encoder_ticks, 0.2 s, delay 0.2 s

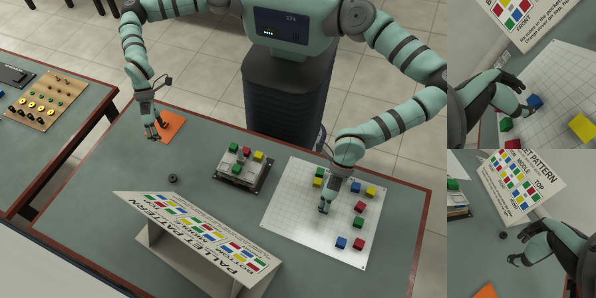R joints 66 76 -54 105 94 -60 46, 560 -248 149, -5 14 -99, 94 33 0, 38, tips 12 13 105, 18 64 105, 3 64 105. L joints 61 77 -66 108 64 -60 78, 549 310 56, 0 0 -100, -100 -1 0, 38, tips 12 -14 104, 18 -65 105, 4 -64 105. Torso joints 205. Base. Camera 1024 313 1008, -46 -32 -83, -43 89 -11
2797,2917,1433,3238,3122,1363,2569,38,12,13,105,18,64,105,3,64,105,2747,2927,1297,3273,2781,1363,2936,38,12,-14,104,18,-65,105,4,-64,105,205,0,0,2048

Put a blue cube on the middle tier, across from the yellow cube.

2797,2918,1433,3238,3122,1363,2569,39,13,13,105,18,65,105,3,64,105,2736,2920,1296,3259,2765,1378,2930,38,12,-13,104,18,-65,105,4,-64,105,205,0,0,2048
